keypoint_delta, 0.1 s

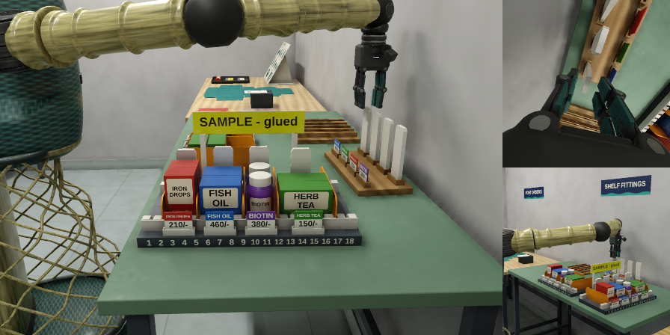R 320 212 1147, 0 100 0, -99 0 -11, 36. Base. Camera 384, 0 33 94, 100 1 0

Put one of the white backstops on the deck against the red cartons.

R500514500501500499501500499 B500500500
